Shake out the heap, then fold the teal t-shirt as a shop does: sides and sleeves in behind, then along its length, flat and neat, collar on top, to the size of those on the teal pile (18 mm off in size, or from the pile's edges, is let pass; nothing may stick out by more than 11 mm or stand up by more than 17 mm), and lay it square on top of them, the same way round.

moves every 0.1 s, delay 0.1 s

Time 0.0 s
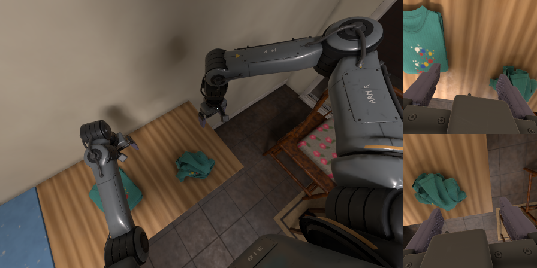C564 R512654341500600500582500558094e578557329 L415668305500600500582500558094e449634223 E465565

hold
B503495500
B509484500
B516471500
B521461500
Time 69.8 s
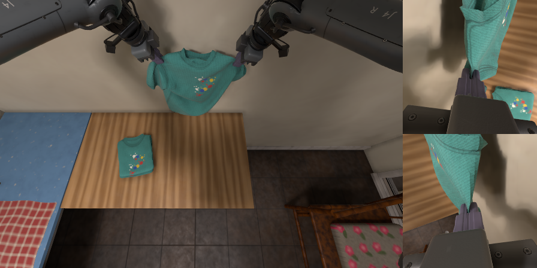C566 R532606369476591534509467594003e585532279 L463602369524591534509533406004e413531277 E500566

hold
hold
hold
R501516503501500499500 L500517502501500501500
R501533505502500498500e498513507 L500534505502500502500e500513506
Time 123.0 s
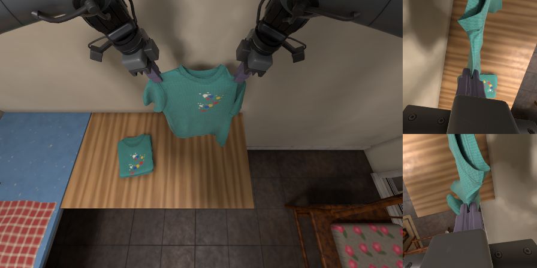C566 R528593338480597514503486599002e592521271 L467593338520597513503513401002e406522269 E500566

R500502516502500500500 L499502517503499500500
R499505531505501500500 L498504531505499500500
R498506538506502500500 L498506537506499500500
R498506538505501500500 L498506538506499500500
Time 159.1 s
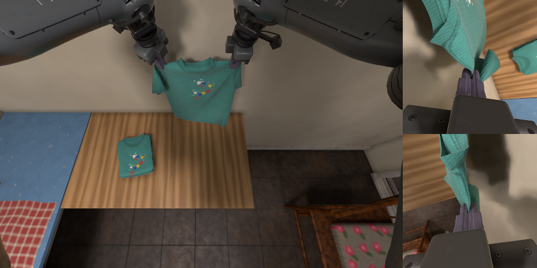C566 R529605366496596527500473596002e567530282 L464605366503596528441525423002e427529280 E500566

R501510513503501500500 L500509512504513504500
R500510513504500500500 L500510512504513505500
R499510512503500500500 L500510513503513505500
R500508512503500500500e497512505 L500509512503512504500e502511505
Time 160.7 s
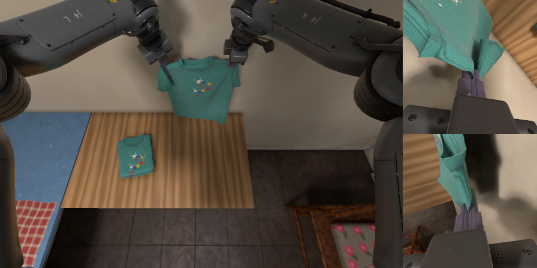C566 R529612374496594534501466594002e565536285 L464612374503594535419523446002e429535283 E500566

hold
hold
hold
hold
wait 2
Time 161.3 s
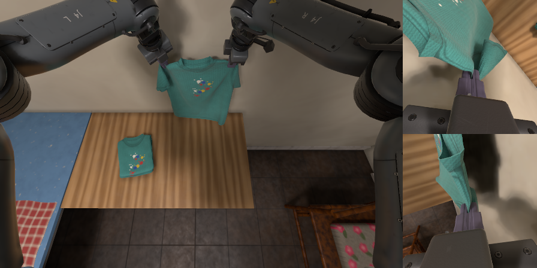C566 R529612374496594534501466594002e565536285 L464612374503594535419523446002e429535283 E500566

hold
hold
hold
hold
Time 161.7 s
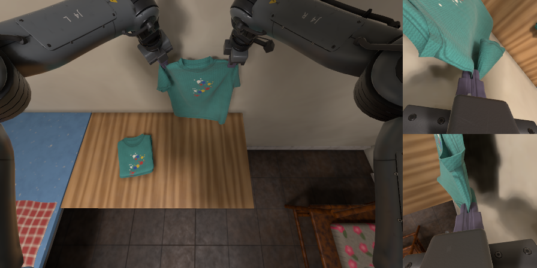C566 R529612374496594534501466594002e565536285 L464612374503594535419523446002e429535283 E500566

hold
hold
hold
hold
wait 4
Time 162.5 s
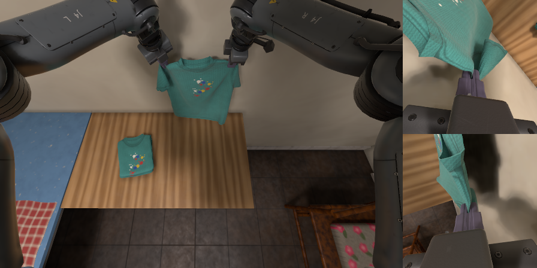C566 R529612374496594534501466594002e565536285 L464612374503594535419523446002e429535283 E500566

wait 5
R500507500501500500500 L499508501500494498500
R500515501 L499516501500489496500
R500519501501500500500 L500519501500488495500
R500517502502501500500 L500517502501487495500
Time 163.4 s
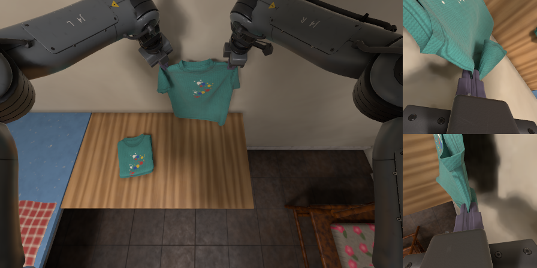C566 R529616375496594534501466594002e566539285 L464616374503594535426526437002e428539284 E500566

R500517502 L500517501501486495500
R499518501501500500500 L500518501501487495500
R500517501502500499500 L500518502501487495500
R500519500 L500518500501487494500
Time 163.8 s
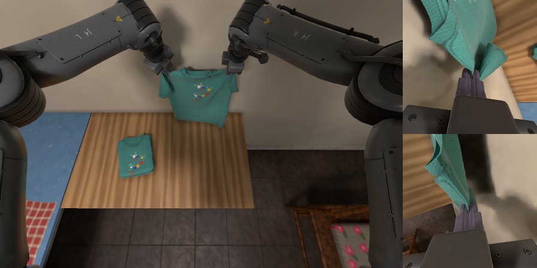C566 R529624375497593536501464593002e567543287 L464624375503593537443532424002e426545286 E500566

R500523494502500500500 L500523493501486494500
R500528487503500500500 L500529486501485494500
R501530483503500500500 L501531483502485493500
R500530482e515507499 L500530483502485494500
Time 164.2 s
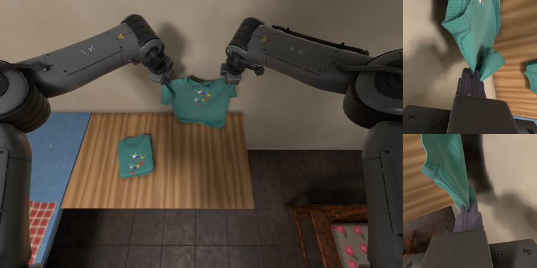C566 R529635372497592540501460592002e573548287 L464635371503592539464538414002e419552286 E500566

R500530476502500500500 L499529476502489496500e482511497
R500529470503500500500e523513498 L500529470502494497500
R500529467502500500500e523517498 L500529467502497498500
R500528467502500499500e517514498 L500529467502497499500
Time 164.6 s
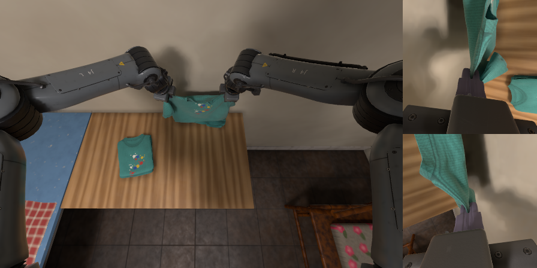C566 R529649360497590543502457590002e582553287 L464648360503590543479542412002e410557284 E500566

R500528467502500499500e512510498 L500528467501497499500
R500529467502500500500 L500529466501497498500
R500529467502500500500 L500529466502497498500
R500528467502500500500 L500528467502497499500
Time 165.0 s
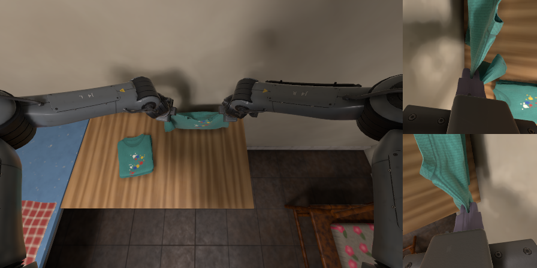C566 R529661345498589546501454589002e586558286 L464661345503589545485545412002e404564282 E500566

R500529467502500499500 L500528468502496499500e494516498
R500529467503500499500e507524499 L500529467502496499500e497516499
R500528467e508527498 L499529466502497499500e496517497
R501528467502500500500e504523498 L500529466502497498500e495518497
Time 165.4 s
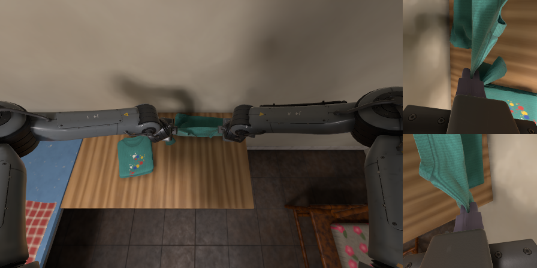C566 R529674330499587549501451587002e589568286 L464674330502588548490548413002e402571281 E500566

R500528467503500500500e504526497 L500528467503497499500
R499528466503500500500e505533494 L500528467503498499500
R500528467503500499500 L501528467503498499500e495528493
R500528467503500499500e502531493 L499528467503498499500e492533489
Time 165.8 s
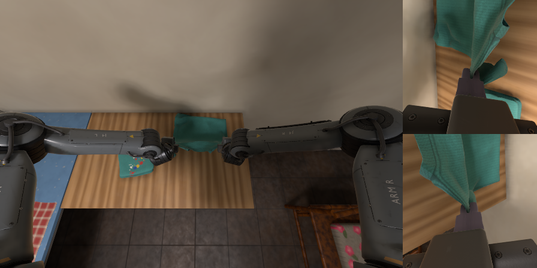C566 R529687315499585552501448585002e590581284 L464687315501585552494552415002e400582279 E500566

R500528467503500500500e505533490 L500528466503498499500e495529490
R500528467503500500500 L500528467503498499500e496529488
R500527467503500499500 L500527467502498499500e500525491
R499527466502500499500 L499527466502498499500
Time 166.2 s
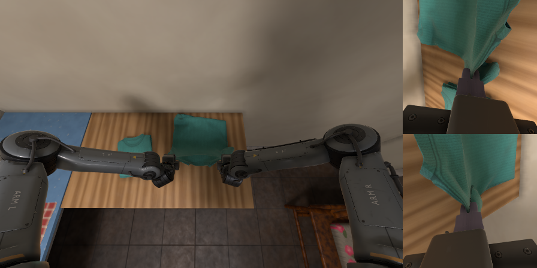C566 R529699300500583556501444583002e589594281 L464700300500583556498556417002e399595274 E500566

R500527467503500500500 L500527467503499499500
R501527467503500500500 L500527468503499499500
R500525468502500500500 L500525468502499500500
R500522469 L501522469502499500500
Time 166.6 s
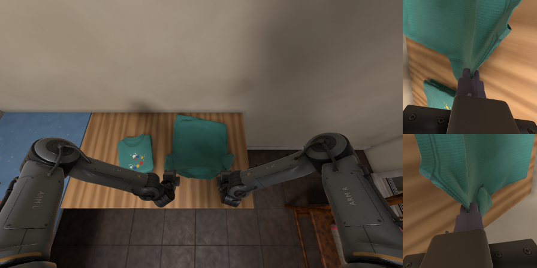C566 R529711285500581559500441581002e582603279 L464711285500581559500559419002e408601276 E500566

R500518472501500500500 L501519472e506524489
R500516475502500500500 L501517475501500500500e488533475
R498517475 L498517474e488539468
R499518474501500500500 L500518473502501499500e498540467
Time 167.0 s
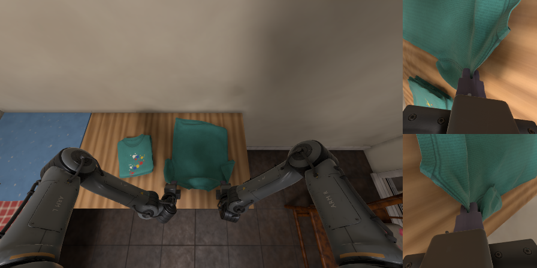C566 R529720273500579561500439579002e575611276 L464720273499580560500560420002e406615266 E500566

R501512481501500499500 L500516476e504533471
R500505491 L499508487502500500500e505518485
L500502499
hold
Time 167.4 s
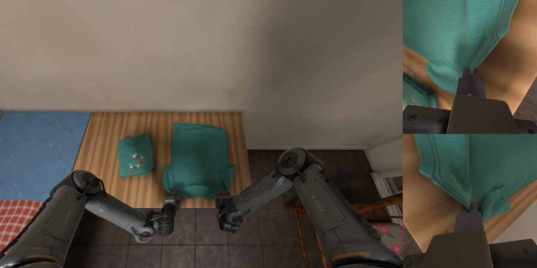C566 R529724266501579562500438579002e573615274 L464725265500579561500561421002e408624259 E500566

hold
hold
hold
hold
hold
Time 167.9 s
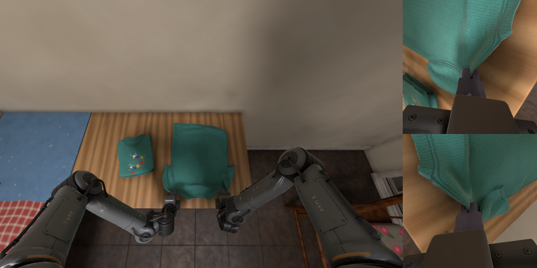C566 R529724267501579561500439579002e573615274 L464725265500579562500562421002e408624258 E500566

hold
R500500500500500500527 L500500500500500500527
hold
hold
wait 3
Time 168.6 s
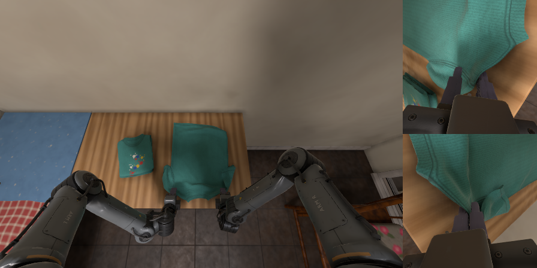C566 R529724267501579561500439579021e573614274 L464725265500579562500562421029e408624258 E500566

hold
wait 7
R500499500 L500499500
R500493495 L500494495e499502496
R500486489 L501487488e499507490
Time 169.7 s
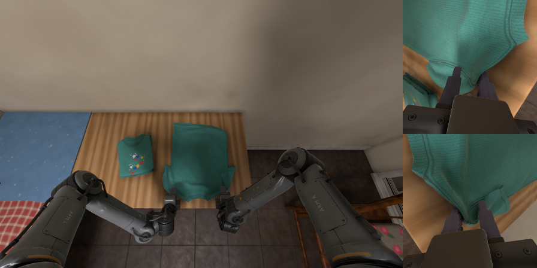C566 R529723266501579561500439579029e574614274 L464724264500579562500562421029e407625258 E500566

R500484484 L500483484e500511487
R500483484 L499483484e501512487
R503484491495500500500 L496485490495500500500e482499488
R507485498489500500500 L494486497490500500500e456484486
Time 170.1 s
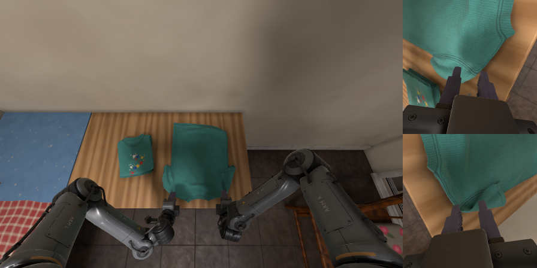C566 R529715259501581558500442581029e581614273 L463717257500581558500558419029e403627252 E500566

R507485503488500501500 L493485503488500500500e446479477
R506487501489500501500e544497482 L495487501488500500500e451483468
R505490499490500500500e540503477 L496488500490500499500e461488463
R505490500491500500500e531504477 L497489501491500499500e468494460
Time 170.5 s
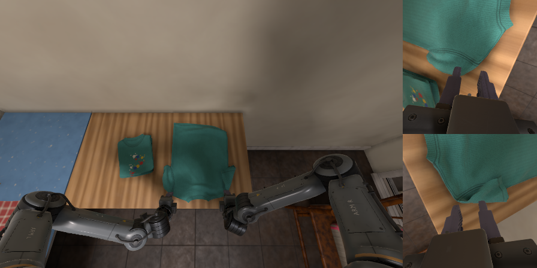C566 R532710260500590543500457590029e600612265 L461711258500590544501544410029e383620240 E500566

R506490503492500501500 L493490504491501500500e477497460
R510494508493500500500 L489492508492501500500e485501466
R512496511493500500500 L489494511493500500500e494506473
R512496511493500500500 L489495512493500500500e502511480
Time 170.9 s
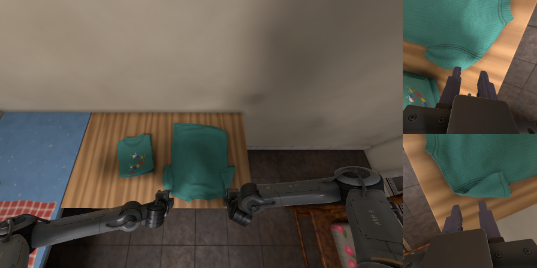C566 R536706263500595532500468595029e609612260 L457707261500595533501533405029e377621225 E500566

R514495512492500500500 L489495514492501500500e509514487
R515495513492500500500 L486495516492501501500e513515496
R516495515491500500500 L486494517491500501500
R518495516489500500500 L484493518489500500500e512505520
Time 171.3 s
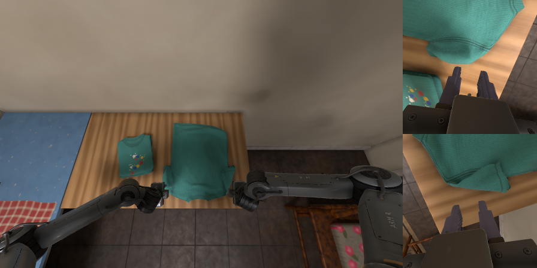C566 R543704268500598520500480598029e614606260 L451705267500598520500520402029e381626222 E500566

R521493519488500500500 L483492521488500500500e506493534
R521492519488500500500 L482491522487500501500e503485540
R520492518489500500500 L483491521488500501500e502482537
R511496511493500500500 L489494513493500500500e500487522
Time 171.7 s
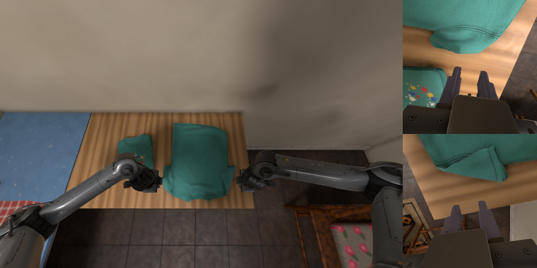C566 R552701277499600502500498600029e617599261 L444701276500600502501502400029e382621237 E500566

R503499503 L496498504
hold
hold
hold
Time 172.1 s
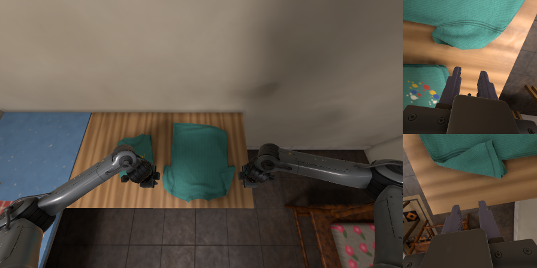C566 R553700278500600500500500600029e617598261 L443701277500600500501500400029e382620239 E500566

hold
R500501499
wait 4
L500499500
Re501505500 Le497498508
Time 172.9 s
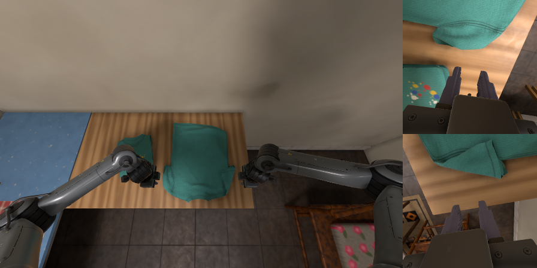C566 R553701277500600500500500600029e617598261 L443701277500600500501500400029e382620239 E500566

R500499500e502507501 Le495498513
Re502507501 Le495498513
Re502508501 Le495497513
Re502510502 Le495498514
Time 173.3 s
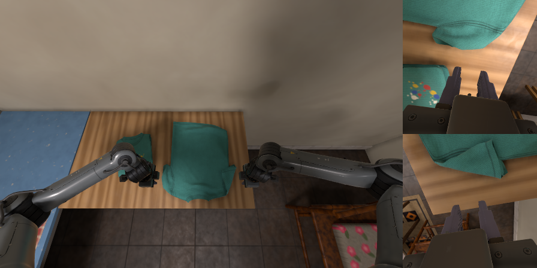C566 R553695277500600500500500600029e618597262 L443695277500600500501500400029e379613244 E500566

Re502510502 L500499500e496498515
Re502510502 Le496497514
Re502511502 Le496498513
Re502511502 Le497499513
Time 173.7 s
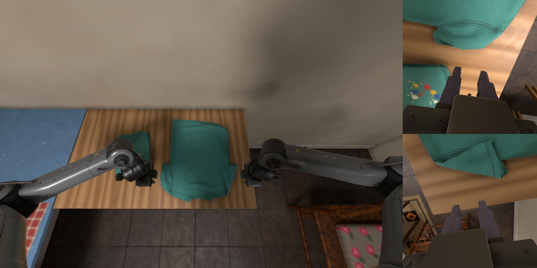C566 R552687277500600500500500600029e620593262 L443687277500600501501501400029e377604250 E500566

R500500500e501511502 L500500500e498499512
Re501510502 Le498499510
Re501509502 Le499499508
Re500508501 Le499499507
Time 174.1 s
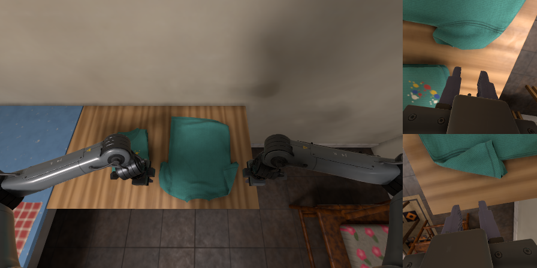C566 R552678277500600500500500600029e621588263 L443678277500600501501501400029e376595254 E500566

R500501501e500506501 L500501500e500500505
Re500505501 Le500500503
hold
hold
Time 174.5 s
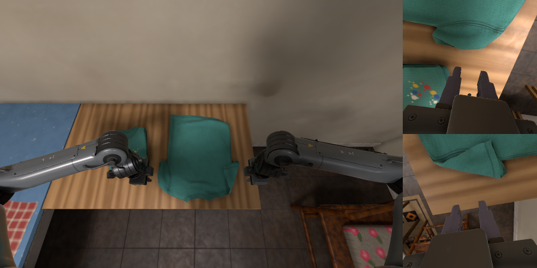C566 R552674278500600500500500600029e621586263 L443673277500600500501500400029e375590256 E500566

hold
hold
hold
R500501499 L500500499
R500500497 L500500498 B501500500
